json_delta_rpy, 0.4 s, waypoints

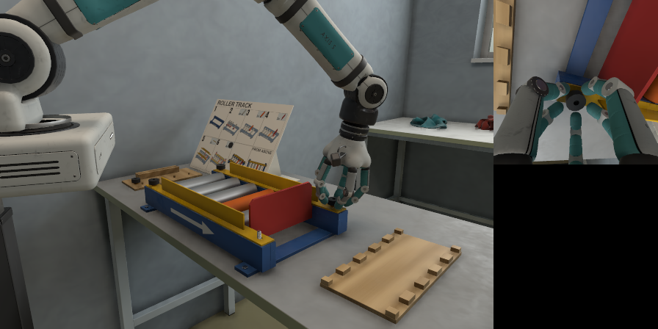R 648 75 87, -15 14 -98, 16 98 12, 38, tips 0 -27 147, 26 -9 147, 14 22 146, -16 22 146, -26 -8 147. Base. Camera 251 -632 378, 25 94 -26, 97 -26 -2

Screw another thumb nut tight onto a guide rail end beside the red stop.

{"arm": {"position": {"x": -1.3, "y": 0.0, "z": -1.9}, "rotation": {"roll": 4.1, "pitch": -9.1, "yaw": 47.5}, "grip": 0.25, "index": {"index_x": -0.2, "index_y": 0.2, "index_z": -0.4}, "middle": {"middle_x": 2.3, "middle_y": 0.9, "middle_z": 0.5}, "ring": {"ring_x": -0.1, "ring_y": 0.1, "ring_z": 0.0}, "little": {"little_x": -0.1, "little_y": 0.0, "little_z": 0.0}}, "base": {"forward": 0.0, "left": 0.1, "turn_left": 0.0}}
